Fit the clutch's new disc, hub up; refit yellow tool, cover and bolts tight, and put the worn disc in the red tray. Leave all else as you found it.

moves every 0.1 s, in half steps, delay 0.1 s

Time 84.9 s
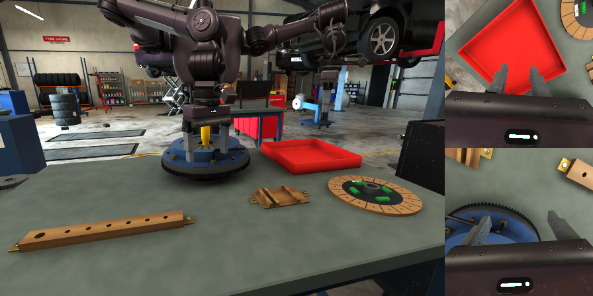C517 R490541381498600499424498435096e430445416 L587521436500600500456500410037e608435505

R479494530500510500500e478494500
R454498536500522500500e453494502
R433502524500524500500
R421502498500520500500
R441500465501516498500
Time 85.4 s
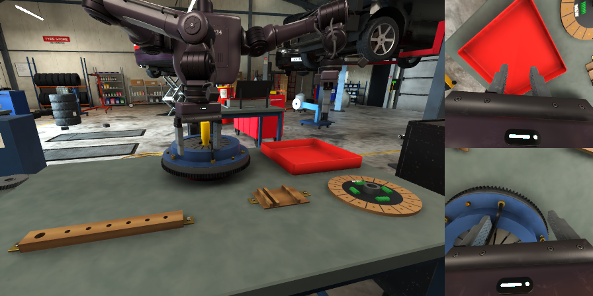C517 R481541389498600498415497447097e418444416 L587521436500600500456500410037e608435505

R477500438500514500500
R524502445502514501500
R564500473500514500500
R567498517497516501500
R548498558499516502500e527498500
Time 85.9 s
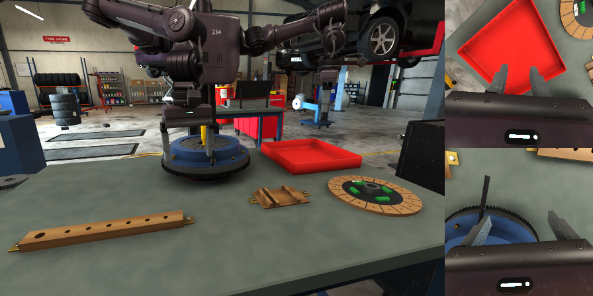C517 R480542377498600500408498460096e423446416 L586521436500600500456500410037e607435505

R500498575500514500500e479490501
R451494570499514497500
R427496536501516498500
R427498494500516500500
R458500458500514500500
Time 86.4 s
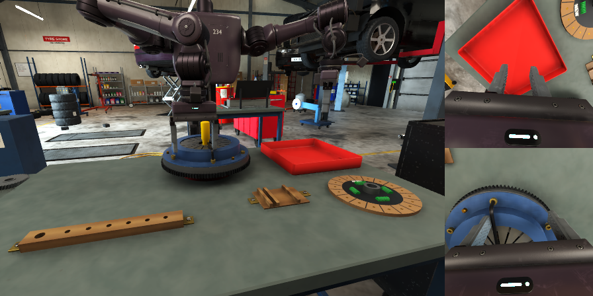C517 R476541392498600499403498476097e411445417 L586521436500600500456500410037e607435505

R500500436502514501500
R539500450502516501500
R565500485500516500500
R560498531497514501500e555492497
R540496570497514501500e524484500
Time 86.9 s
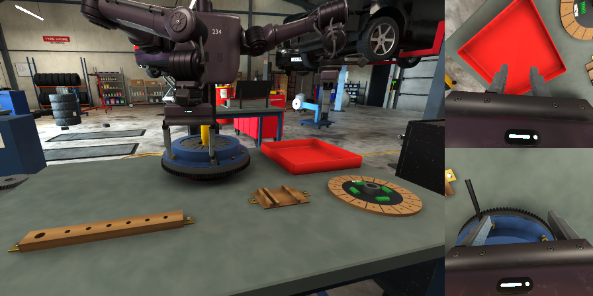C517 R480541381498600501401498489096e421447416 L587521436500600500456500410037e608435505

R503494577500516500500e484494501
R468496562501516498460e461496503
R481498531501510498460e475502501
R519498498501504498460e517508497
R544500483501500498500e546506496
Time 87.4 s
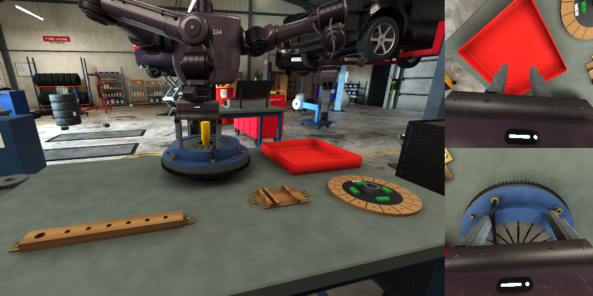C517 R482540396498600500400498502097e418444416 L586521436500600500456500410037e608435505

R552500480499498497500e550504497
R535500488499500497460
R510498498501500498460
R495498502498500499460
R493498501498500499460
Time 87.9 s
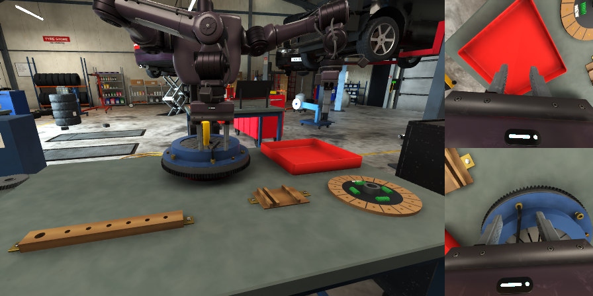C517 R493541392500600501400500502057e427445416 L587521436500600500456500410037e608435505

R497500501500500500460
R500500500500500500460
R499500502500500500470
hold
hold
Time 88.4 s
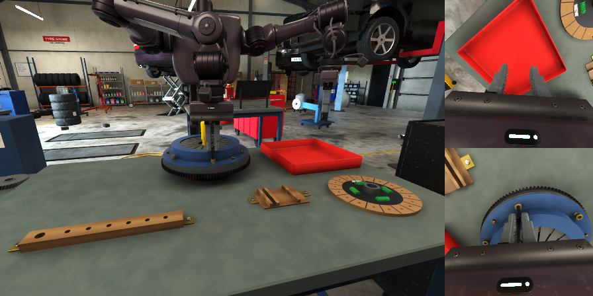C517 R492541392500600500400500502006e427445416 L587521436500600500456500410037e608435505

hold
hold
hold
R493498501504456500500
R489498499506410501500
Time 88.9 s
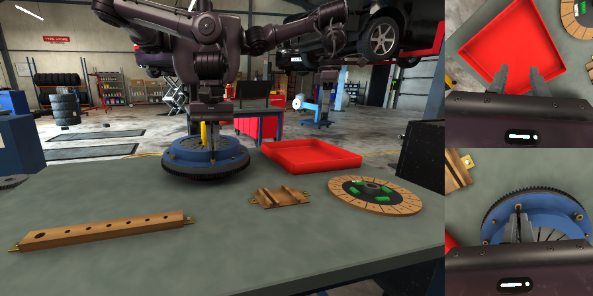C517 R492541392500600500400500502005e427445416 L586521436500600500456500410037e608435505

R487498498505396503500
R490498497504398502500
R491498496502396501500e523470507
R491498496500402500500e525470508
R495496497500440500500
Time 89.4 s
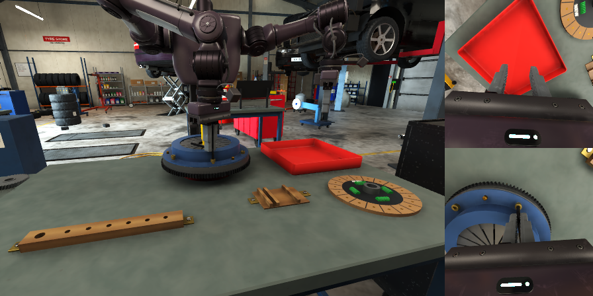C517 R490541390497600503447501415005e431437417 L587521436500600500456500410037e608435505

R496492500500480500500
R496490503
R496490503
R496490503
R505488504
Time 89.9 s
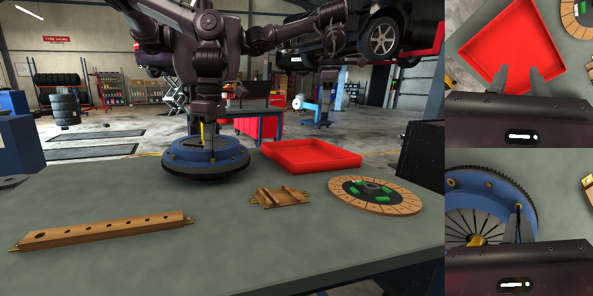C517 R490539390496600502463501407005e431435418 L586521436500600500456500410037e608435505

R540478513500496500500
R576470523500492500500
R585478545500492500500
R575490567500492500500
R552498582498490499500
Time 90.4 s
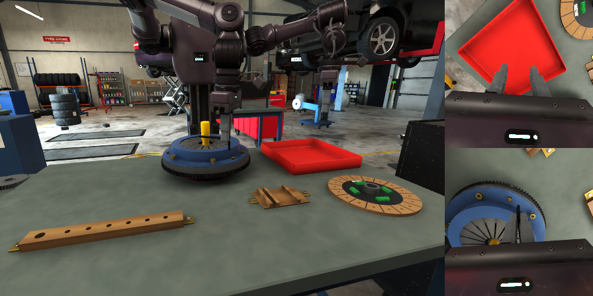C517 R503534395496600502467501406005e442434420 L587521436500600500456500410037e608435505

R530500585498492499500
R511498556501496498500
hold
hold
R498500499
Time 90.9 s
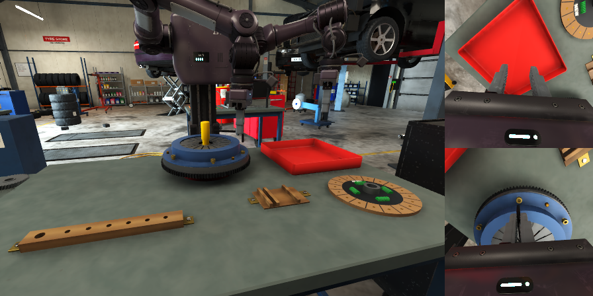C517 R512534411496600501472500404005e447434421 L586521436500600500456500410037e607435504

hold
R498498504
R498498504
R501498503
R499498502
